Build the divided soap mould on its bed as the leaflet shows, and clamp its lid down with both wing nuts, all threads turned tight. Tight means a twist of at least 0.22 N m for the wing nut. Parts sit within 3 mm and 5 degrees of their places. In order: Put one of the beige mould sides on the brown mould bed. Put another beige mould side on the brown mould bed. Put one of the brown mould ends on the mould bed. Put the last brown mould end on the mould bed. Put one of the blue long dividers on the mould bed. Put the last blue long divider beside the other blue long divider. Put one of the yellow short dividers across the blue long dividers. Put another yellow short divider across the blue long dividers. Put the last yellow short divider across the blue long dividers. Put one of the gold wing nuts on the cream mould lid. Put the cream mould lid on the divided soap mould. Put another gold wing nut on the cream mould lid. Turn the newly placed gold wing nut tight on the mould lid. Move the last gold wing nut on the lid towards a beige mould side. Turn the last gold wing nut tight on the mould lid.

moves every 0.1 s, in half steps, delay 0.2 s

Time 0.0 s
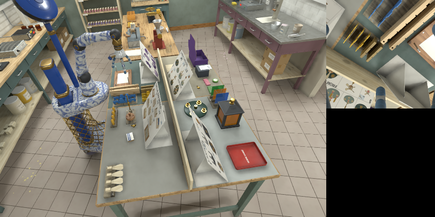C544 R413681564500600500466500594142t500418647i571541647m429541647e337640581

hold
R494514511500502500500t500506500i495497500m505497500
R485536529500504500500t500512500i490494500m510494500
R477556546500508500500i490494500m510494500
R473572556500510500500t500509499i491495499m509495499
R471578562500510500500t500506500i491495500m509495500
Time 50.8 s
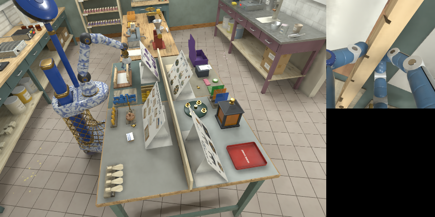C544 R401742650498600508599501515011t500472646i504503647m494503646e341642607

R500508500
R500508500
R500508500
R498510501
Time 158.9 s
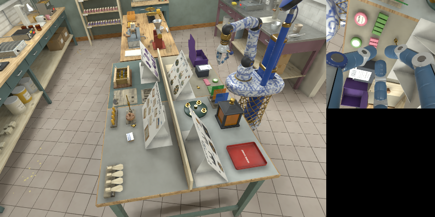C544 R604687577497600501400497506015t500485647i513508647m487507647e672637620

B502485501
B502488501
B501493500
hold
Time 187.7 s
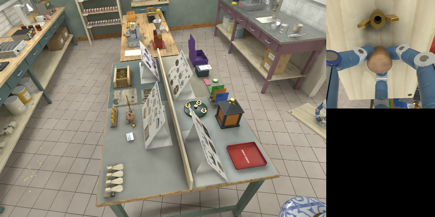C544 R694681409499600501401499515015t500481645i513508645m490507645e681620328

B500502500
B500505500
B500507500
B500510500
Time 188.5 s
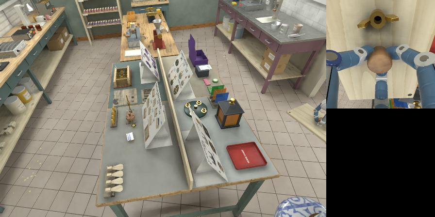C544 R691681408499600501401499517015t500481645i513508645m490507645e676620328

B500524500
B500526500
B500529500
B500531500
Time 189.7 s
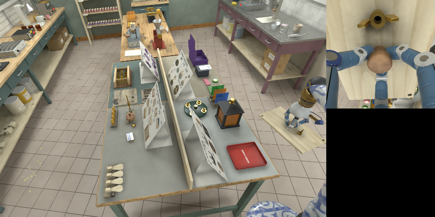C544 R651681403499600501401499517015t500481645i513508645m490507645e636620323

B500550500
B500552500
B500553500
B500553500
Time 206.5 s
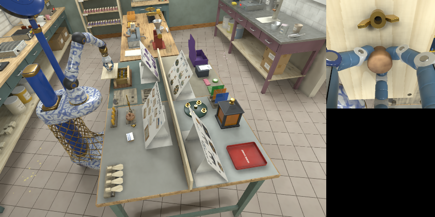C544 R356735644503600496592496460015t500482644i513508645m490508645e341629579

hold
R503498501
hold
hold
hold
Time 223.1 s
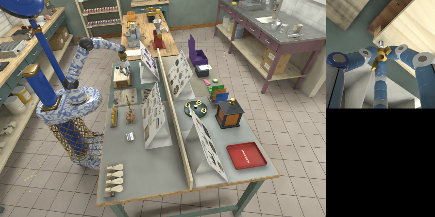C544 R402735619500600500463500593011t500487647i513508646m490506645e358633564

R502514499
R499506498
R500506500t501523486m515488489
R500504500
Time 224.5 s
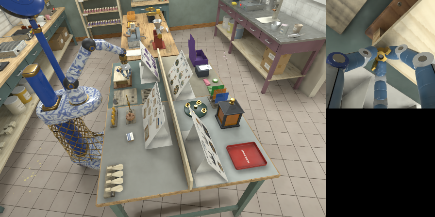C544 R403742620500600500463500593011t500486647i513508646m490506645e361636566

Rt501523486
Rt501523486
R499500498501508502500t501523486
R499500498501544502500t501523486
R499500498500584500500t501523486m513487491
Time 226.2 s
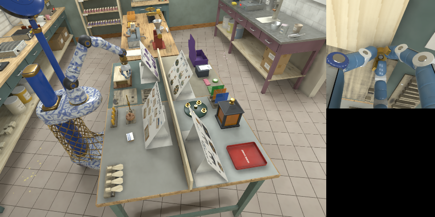C544 R402743619499600500598501481011t500486647i513507646m490506645e351634578

R503500501499502498500t502524485m511487491
Rt502524485
Rt502524485
Rt501519490i482487488m509491494
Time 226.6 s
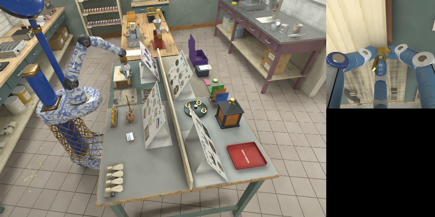C544 R402743619500600500589500455011t500486647i513507646m490506645e350634579

Rt500507497i495494497m503497498
R501498502t500499500i501500500m500501500
Ri502500500m499501500
R500498500t500499500i502500500m499501500
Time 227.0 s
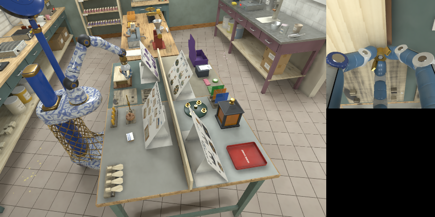C544 R402743620500600500589500455012t500486647i512508646m489506646e349634579

R502496499t500498499i502500499m498501499
Rt500494500i506502500m495503500
R502496499t500488499i512506500m490506500
R504496498t500486499i513507501m487508501
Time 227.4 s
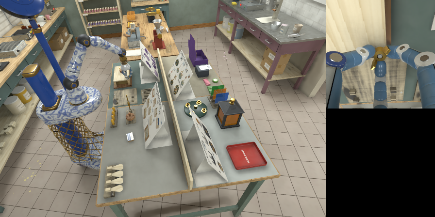C544 R402742619500600500589500455018t500482647i515509646m487507645e349634579

R504496500t500491500i508505501
R504496500
R507496501
R510498502
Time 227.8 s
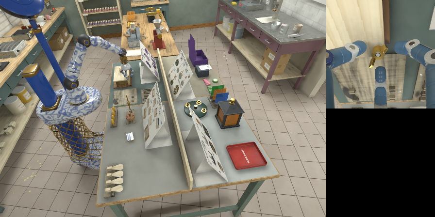C544 R403742620500600500590500455045t500469647i526515647m475514646e349634579

R513500505
R519500507
R530500508
R542500505
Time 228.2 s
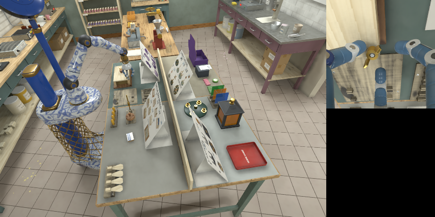C544 R406741620500600500590500455046t500468647i527515647m473515646e351635579

R542500487
R533500467t500502499
R512500455t500504499
R492498453
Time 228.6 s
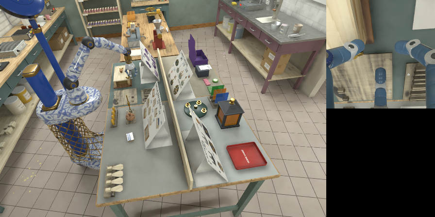C544 R413741619500600500590500456048t500466648i527516647m473515646e355638580

R470498463t500504499
R456500481
R453500504
R460500523t500498500
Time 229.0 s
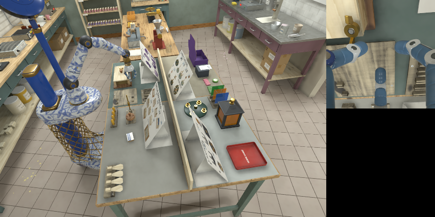C544 R411741611500600500589500455044t500472646i527516647m473515646e354635576

R476500540t500496501
R496500548
R518502544t500495501
R536500530t500496501
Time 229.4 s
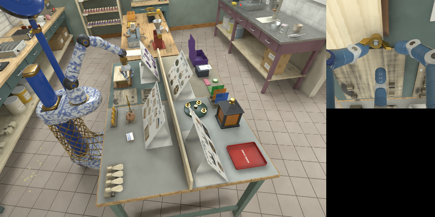C544 R404741616500600500590500456044t500472646i527516647m473515646e349633577

R545500508
R547500487
R534500469t500502500
R517500455t500504499
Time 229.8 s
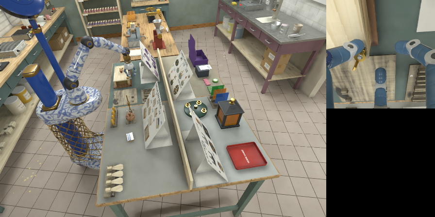C544 R411741621500600500590500456049t500465647i527516647m473515646e354638581

R493500452t500505499
R473500460t500506499
R457498478
R453500498
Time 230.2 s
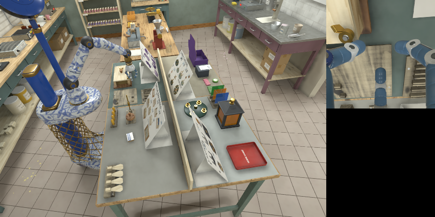C544 R413742613500600500589500455046t500469646i527516647m473515646e355637577

R459500521
R471500538t500497501
R494502545t500496501
R515502546t500495501
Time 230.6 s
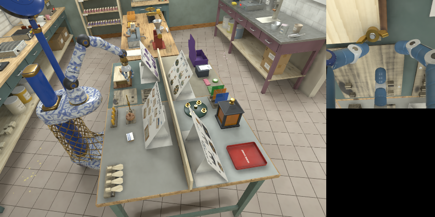C544 R405741614500600500589500455043t500473646i527516647m473515646e350632576

R535500532
R546500514t500497500
R545500488
R537500470t500502500
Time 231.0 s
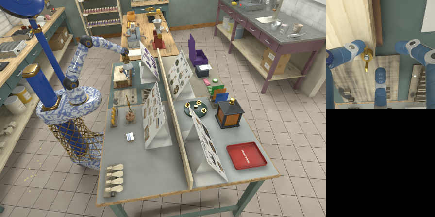C544 R408742622500600500590500456047t500467647i527516647m473515646e352636580

R517500457t500504499
R498500453t500506499
R476498458t500506499
R461498472
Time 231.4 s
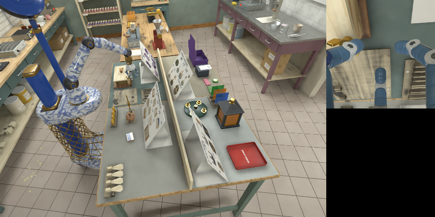C544 R414742615500600500589500455048t500466647i527516647m473515646e356638579

R454500497t500501500
R458502519t500499500
R474500534t500497500
R492500539498504501500t500496501
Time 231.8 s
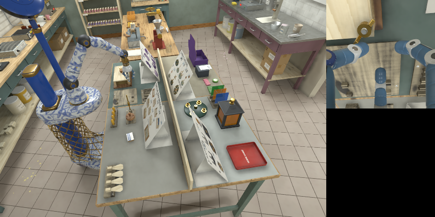C544 R407742612501600500589500455043t500473646i527516647m473515646e351633575

R500500529500516500500t500495501
R501500513500530500500t500495502
R500500504502536499500t500494502
R501500506502538499500t500494502
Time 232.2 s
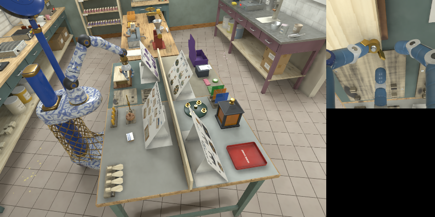C544 R405742617500600499586500448044t500472646i527516647m473515646e350634578

R503500505502540499500t500494501
R504500505500542500500t500494501
R504500505500540500500
R505500506501540497500
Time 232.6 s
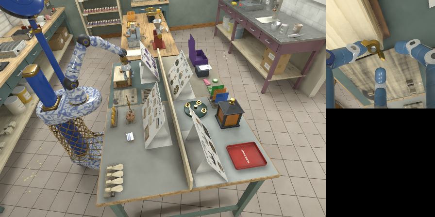C544 R404742617500600500568500427045t500470646i527516647m473515646e349634580

R505500506501542497500t500495501
R508500507502540499500
R510500507502526499500t500494501
hold
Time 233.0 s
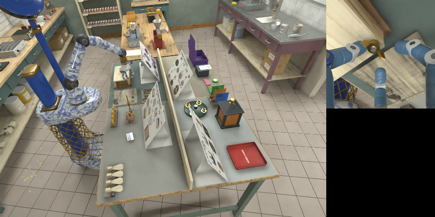C544 R403742616499600500546500411045t500470646i527516647m473515646e347634581

hold
R503500501
R493496494t500494502
R493482494
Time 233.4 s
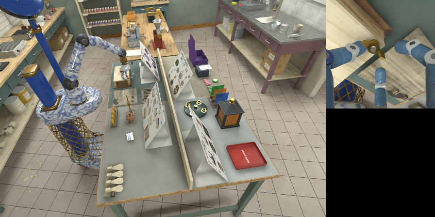C544 R402742616499600500540500408046t500469646i527516647m473515646e347634582

R494466501t500502500i497498500m502499500
R484462532500504500500t500508499i495497500m504498500
R470468564500506500500t500508499
R462476584499506498500t500507499m504498500
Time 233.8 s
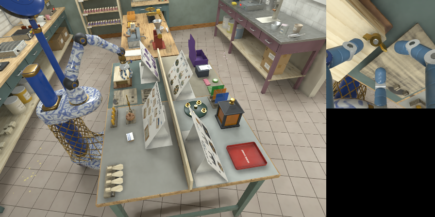C544 R401737617500600501538501408047t500465648i525515647m474515646e344631580

R458480590500506500500t500504499i496498499m503498499
R453486594500508500500t500510497i488493495m511494496
R454496596500508500500t500502499i497498499m502499499
R454504596500506500500t500507498i493496497m508495497
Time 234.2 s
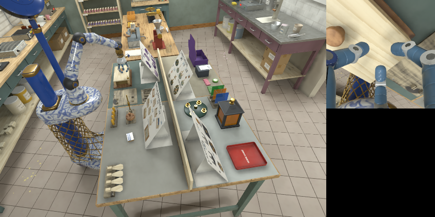C544 R392732635500600500534500406034t500474646i521512646m478513646e339632585

R458510590502506499500t500497502i507504503m495502503
R463518572502506499500i506503502m496502502
R475522551
R487514528
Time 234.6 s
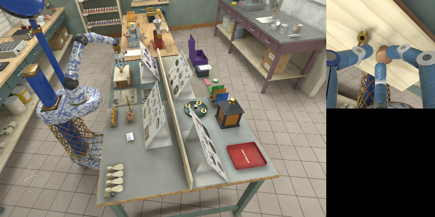C544 R383733655501600500529499404025t500478646i517510645m482510645e336639595

Rt500499500
hold
hold
R497516499
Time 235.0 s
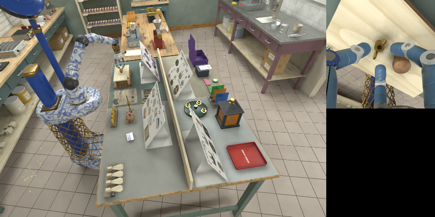C544 R380736660501600500528500404033t500475647i521512646m479512646e335642600

R496532500501500502500t500503500i498499500m502499500
R497538499t500505500i496498500m504498500
R499532498t500505500
R500518500t500505500i496498500m504498500
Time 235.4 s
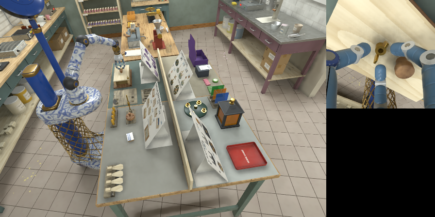C544 R379740660500600500528500404031t500476647i521512646m479512646e336643600

R500506500t500505500i496498500m504498500
Rt500505500i496498500m504498500
Rt500505500i496497500m504498500
Ri496497500m504498500
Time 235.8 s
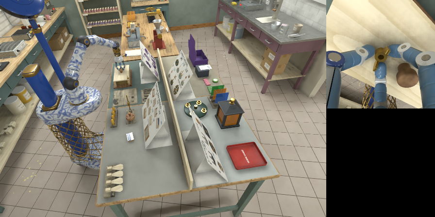C544 R379744660500600500528500404020t500483647i516509647m484509646e336645601

Rt500500499i495497500m500499500
Rt500502499i498499499m501499500
Rt500510496i489494494m510494495
Rt500519491i481489487m520488488
Rt500524487i475484481m525485481
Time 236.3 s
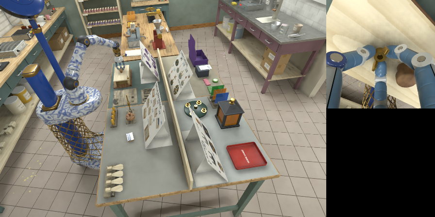C544 R380743660500600500528501404016t500483647i513508647m486508647e336645601

Rt500522487m524485482
Ri476483482m523487483
R500498500500496500500t500516491i482487488m516491490
R498490501500484500500t500515492i483487488m515491490
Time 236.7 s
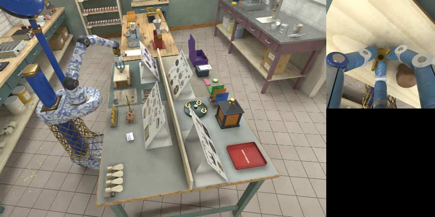C544 R379744660500600500528500404011t500486646i512508646m489506645e336645601

R495480504500472500500
R491480509500456500500i483486489
R490486511500444500500
R490492511500438500500t500518490i481484486m518490488
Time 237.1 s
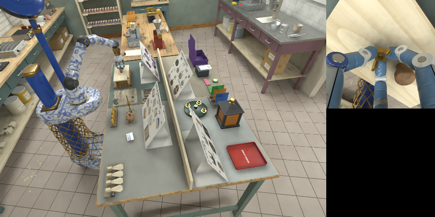C544 R379741660500600500542500409011t500486646i512508646m489506645e337644601

R489494510500438500500t500520489i479483484m520489487
R489494510500438500500t500522487i476482481m522487484
R487494510500438500500
R489494510500438500500
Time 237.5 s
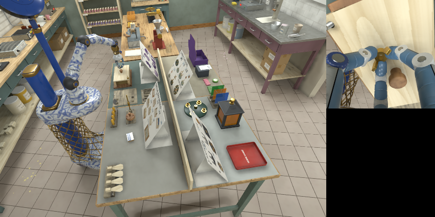C544 R376739663500600500579500438011t500486646i512508646m490507645e338643600

R489492510500438500500
R487494510501438502500
R487494510500438500500
R489494510500438500500i477481482m521488485
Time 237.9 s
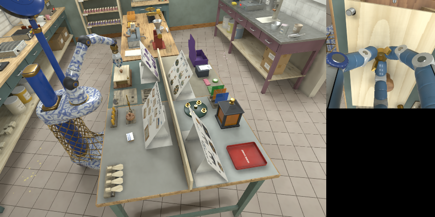C544 R374738665500600500598500480011t500486646i512508646m490506645e340643599

R489494510500438500500
R490494511500438500500
R490494511500440500500
R489494510500438500500
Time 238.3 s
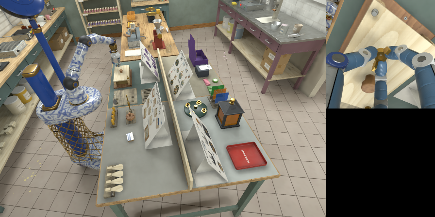C544 R371737667500600500596500527011t500486646i512508646m490506645e341644598

R489494510500438500500
R487492510500438500500
R487492510500438500500
R489494510500438500500
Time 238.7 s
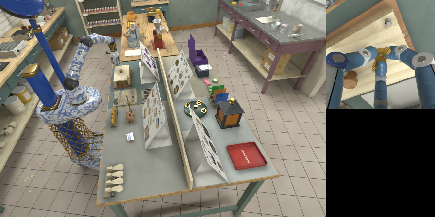C544 R369736669500600500574500568011t500486646i512508646m490506645e343645598

R489496510498438501500i477480481
R487496510500438500500
R487494510500438500500
R489494510500438500500
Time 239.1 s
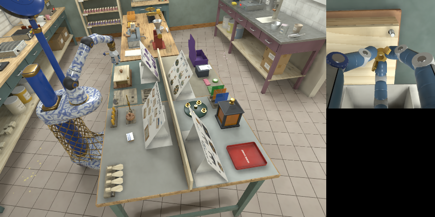C544 R366735672500600500534500594011t500486646i512508646m490506645e345646598

R490496511500436500500
R490498511500436500500m520487486
R489498510500438500500
R488502508500442500500
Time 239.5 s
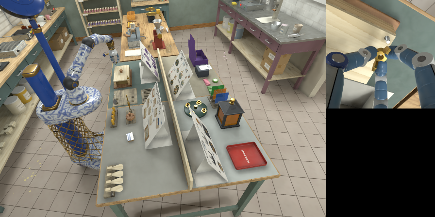C544 R364734674500600500488500599011t500486646i513507646m490506645e346647598

R490506507500450500500
R494506505500470500500
hold
R500500500500498500500m519488487
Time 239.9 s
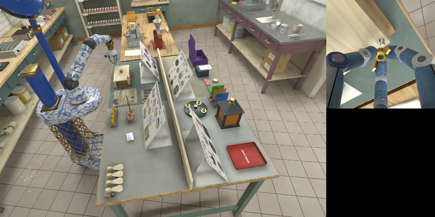C544 R362734676500600500450500587011t500486646i512507646m490506645e348649599

hold
hold
R499514498
R496530495501500502500
R497526497
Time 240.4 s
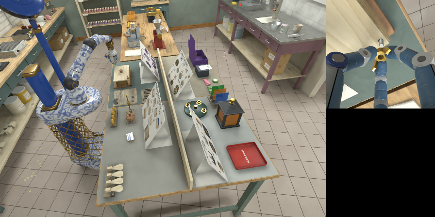C544 R362735676500600500448500585011t500486646i512507646m490506645e348649599

R499514498
R500508500
R500506500
R500504500t501522487i477480480m518488488
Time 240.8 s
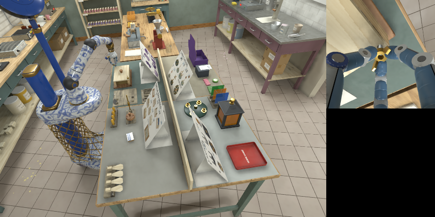C544 R361740676499600500448500585011t500486646i512507646m490506645e349651600

hold
hold
hold
R499504498
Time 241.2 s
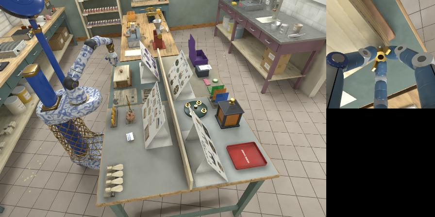C544 R361741676499600500448500585011t500486646i512507646m490506645e349651600

R499510498
R500512500
R499510498
R499504498
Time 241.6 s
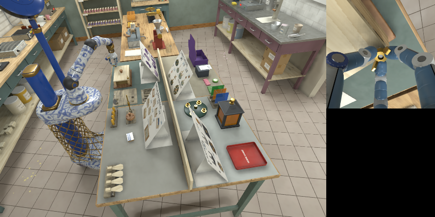C544 R361742676499600500448500585011t500486646i512507646m490506645e349651600

hold
hold
R499502498500524500500
R499502498500566500500
R499502498500594500500
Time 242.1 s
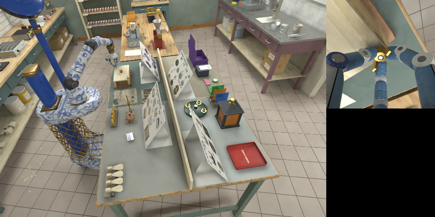C544 R361743676499600500448500585011t500486646i512508646m489506645e349652601

R499502498500606500500
R499502498500606500500
R499502498500606500500
R499502498500608500500
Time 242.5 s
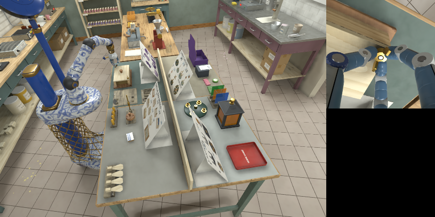C544 R361743676500600500506500600011t500486646i512507646m490507645e345650602

R499502498498608501500t501522487i478479481m517488488
R500502500498606501500
R500502500500606500500
R498502501499606498500
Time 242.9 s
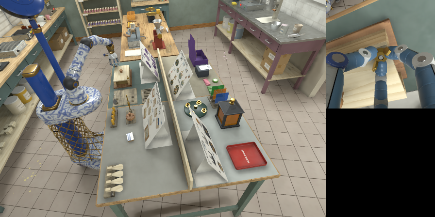C544 R361743675499600500575500566011t500486646i512507646m490507645e340649604

R500502500499608498500
R500500500500584500500
R500500500500542500500
hold
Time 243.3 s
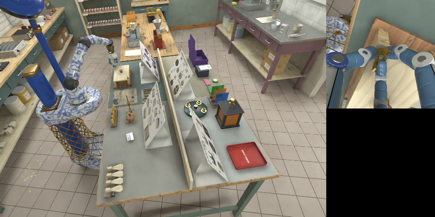C544 R361743675499600500599501486011t500486646i512507646m490506645e334649606

hold
R500500500502500499500t501517490i482484486m513491492
R500500500501500497500t500506497i494494496m504497497
R500498500t500499500i501500500m499500500
